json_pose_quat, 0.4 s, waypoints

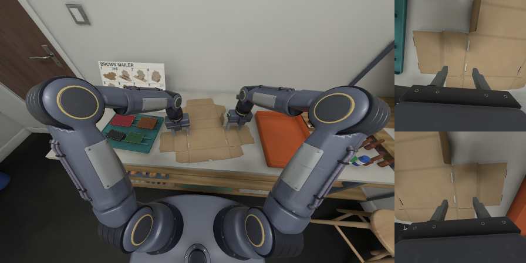R 510 -177 86, -1 9 -100, 15 -98 -9, 60. L 465 105 87, 2 -9 -100, 15 -98 10, 60. Base. Camera 48 3 648, 61 3 -79, 4 -100 0
{"right": {"position": [0.510, -0.177, 0.086], "rotation": [0.048, -0.996, -0.076, 0.000], "gripper": 0.060}, "left": {"position": [0.465, 0.105, 0.087], "rotation": [0.048, 0.996, 0.075, 0.006], "gripper": 0.060}, "base": [0.000, 0.000, 0.000]}

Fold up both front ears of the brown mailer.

{"right": {"position": [0.435, -0.204, 0.044], "rotation": [0.034, -0.996, -0.078, 0.003]}, "left": {"position": [0.386, 0.109, 0.044], "rotation": [0.036, 0.996, 0.076, 0.005]}}
